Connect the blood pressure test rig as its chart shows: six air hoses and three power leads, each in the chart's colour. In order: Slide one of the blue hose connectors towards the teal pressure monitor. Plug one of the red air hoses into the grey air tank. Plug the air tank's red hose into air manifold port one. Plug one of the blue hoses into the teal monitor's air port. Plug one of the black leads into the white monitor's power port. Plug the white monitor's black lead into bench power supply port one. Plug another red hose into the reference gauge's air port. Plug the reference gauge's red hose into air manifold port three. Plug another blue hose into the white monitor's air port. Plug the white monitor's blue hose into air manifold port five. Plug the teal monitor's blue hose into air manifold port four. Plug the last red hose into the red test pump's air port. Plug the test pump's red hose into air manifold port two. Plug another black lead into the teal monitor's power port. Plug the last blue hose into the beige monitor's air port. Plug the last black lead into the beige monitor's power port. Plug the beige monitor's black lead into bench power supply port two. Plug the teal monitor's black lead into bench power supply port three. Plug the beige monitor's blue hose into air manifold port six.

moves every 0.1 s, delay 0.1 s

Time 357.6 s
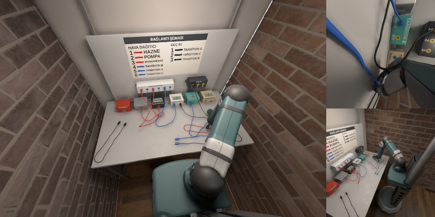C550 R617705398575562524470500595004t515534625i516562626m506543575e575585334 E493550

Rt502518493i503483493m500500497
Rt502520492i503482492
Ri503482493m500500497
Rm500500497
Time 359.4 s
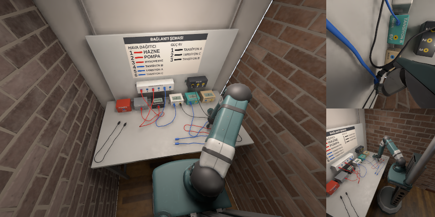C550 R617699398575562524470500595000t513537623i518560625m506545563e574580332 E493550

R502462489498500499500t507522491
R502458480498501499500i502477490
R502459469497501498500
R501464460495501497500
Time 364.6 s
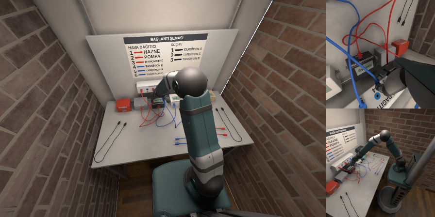C550 R490659419531547582416554501000t511539623i522559626m506545563e519556317 E493550

hold
hold
hold
hold
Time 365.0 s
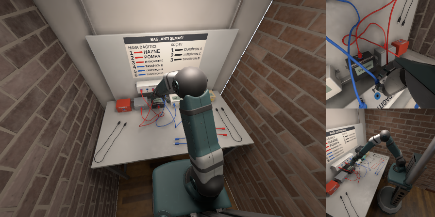C550 R490659419531547582416554501000t510539623i522559626m506545563e519556317 E493550

hold
hold
hold
hold
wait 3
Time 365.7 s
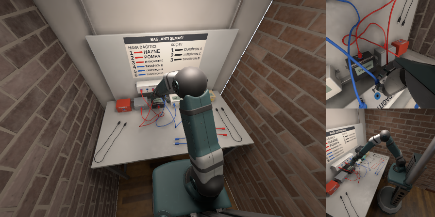C550 R490659419531547582416554501000t510539622i522559626m506545563e519556317 E493550

Rt507519493i498478490
Rt507516494i498481492
Rt506514495i497483493
Rt506513496i498484494
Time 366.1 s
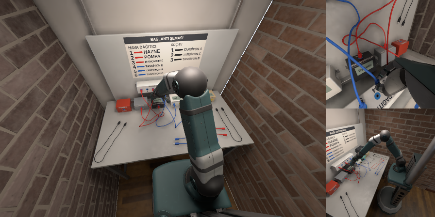C550 R490659419531547582416554501000t510539623i520560626m506545563e519556317 E493550

Rt506512496i499485494
Rt505513496i501485495
Rt504513496i502486495
hold
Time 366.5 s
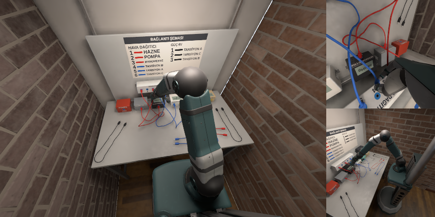C550 R490659419531547582416554501001t513537624i516560626m506545563e519556317 E493550

Rt503512496
Ri502487495
hold
hold
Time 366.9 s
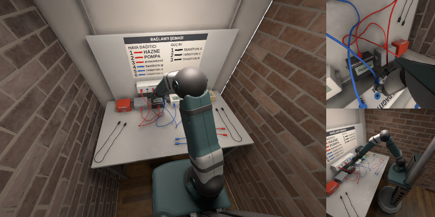C550 R490659419531547582416554501001t514536624i516560625m506545563e519556317 E493550

Ri501487496
hold
hold
hold
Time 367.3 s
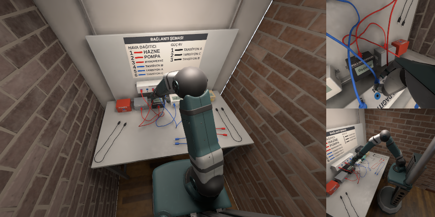C550 R490659419531547582416554501001t514536624i515560626m506545563e519556317 E493550

hold
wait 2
R501499503
R502498507500501500500
R503498509
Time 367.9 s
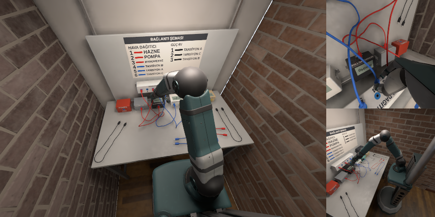C550 R490659420532547582416554501001t514536624i515560626m506545563e519556318 E493550

R503498510500501500500
R501498511
R500499511500501500500
R500499509
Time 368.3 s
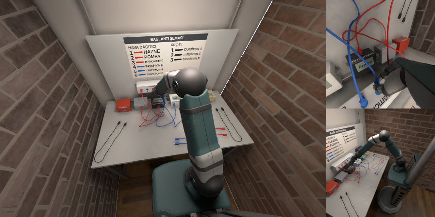C550 R490658424533547582416554502001t514536624i515560626m506545563e519558320 E493550

R500499508
R500499506
R500500504
R499500502
